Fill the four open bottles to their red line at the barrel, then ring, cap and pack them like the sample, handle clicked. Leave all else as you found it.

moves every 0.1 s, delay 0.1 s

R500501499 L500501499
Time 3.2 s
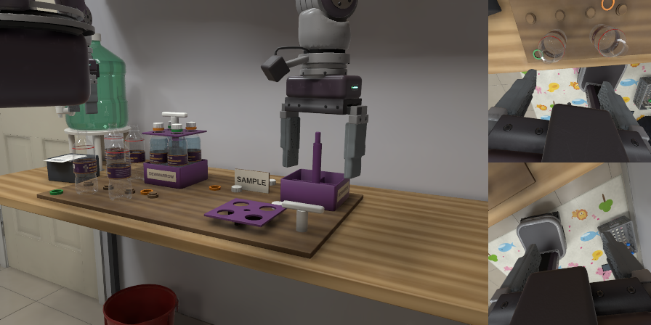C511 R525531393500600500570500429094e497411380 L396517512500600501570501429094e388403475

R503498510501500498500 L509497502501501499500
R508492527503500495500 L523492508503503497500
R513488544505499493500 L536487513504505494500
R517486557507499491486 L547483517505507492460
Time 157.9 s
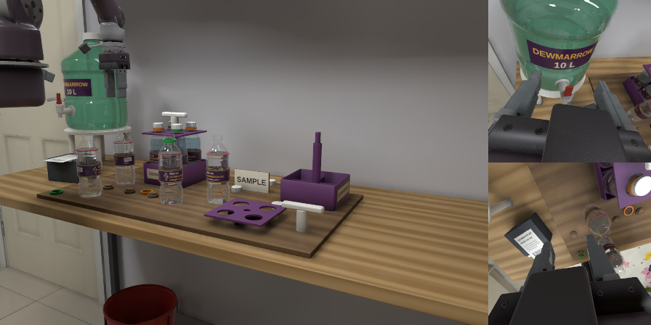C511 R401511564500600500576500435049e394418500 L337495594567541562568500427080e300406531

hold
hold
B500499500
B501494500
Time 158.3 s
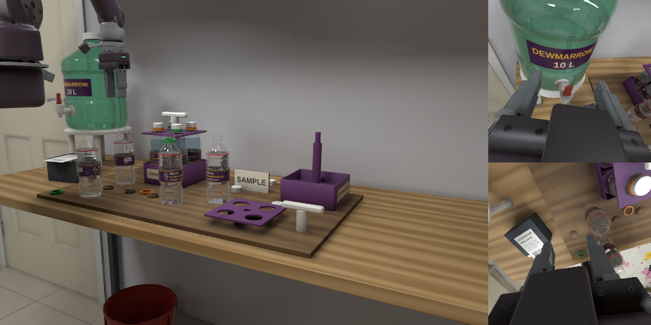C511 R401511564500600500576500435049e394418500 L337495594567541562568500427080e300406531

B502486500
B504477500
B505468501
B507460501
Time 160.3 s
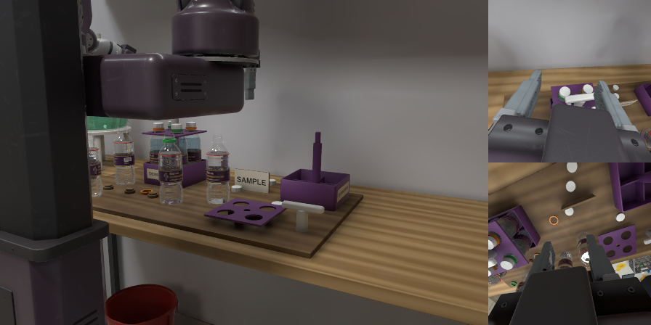C511 R501511527499600500577500436049e496418463 L437495557566541563569500427080e401406493

R497500498 B502485500
B501493500
hold
hold
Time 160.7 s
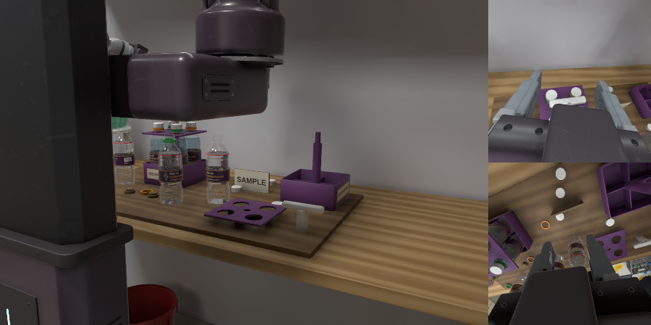C511 R506511525499600500577500436049e500417461 L442495554566541563569500427080e405406491

hold
hold
hold
R501506498500489500500 L498506481500503500500
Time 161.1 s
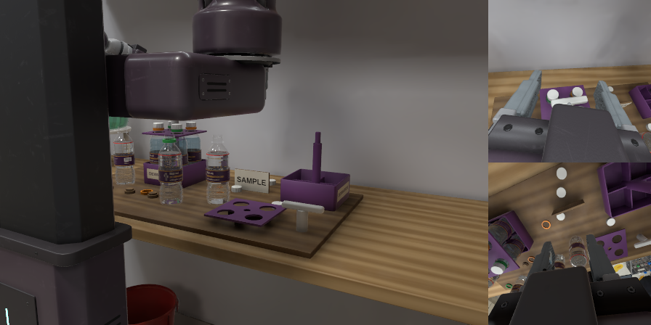C511 R506511525500600500577500436049e500418461 L442495555566541563569500427080e405406491

R501512500500477500500 L493513464500506500500
R501518502500466500500 L488518452500508500500
R502521503501458500500 L487522443500509500500
R502524504501453500500 L488525440500510500500
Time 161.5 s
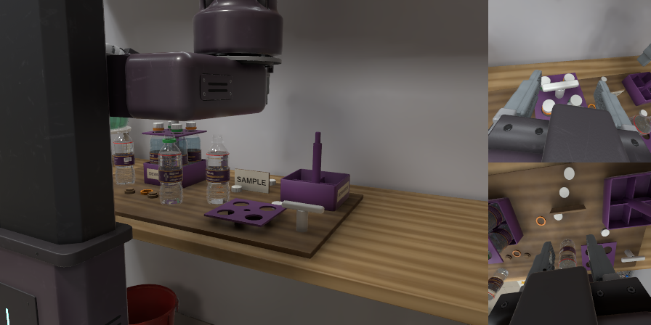C511 R506517527500600499596500472049e500422465 L438501539571542556562500422080e396410491

R502525504500452500500 L489528441500511500500
R503525504500451500500 L491534443500512500500
R503524504501450500500 L494539446499512501500
R502525504501450500500 L499546451499513501500
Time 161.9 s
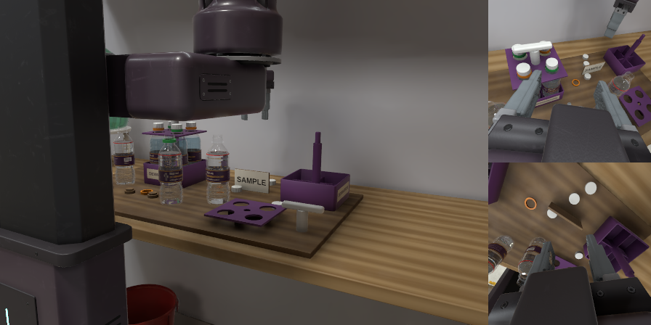C511 R507528529500600499590501544049e501431469 L434514514579541545549501413080e378425491

R502525503501451500500 L503551457499513501500
R502524503501451500500 L506555465499512501500
R502523504501452500500 L509556473499511501500
R502522503501456500500 L510549481499509502500
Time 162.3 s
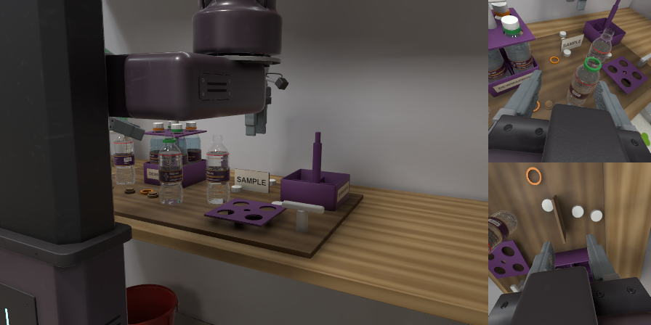C511 R508539532500600499535501594049e502440473 L436536498586541530533501405080e368451494

R503521502501459500500 L508537488499507502500
R503520502501460500500 L504520493
R502519502501460500500
R501519501501460500500
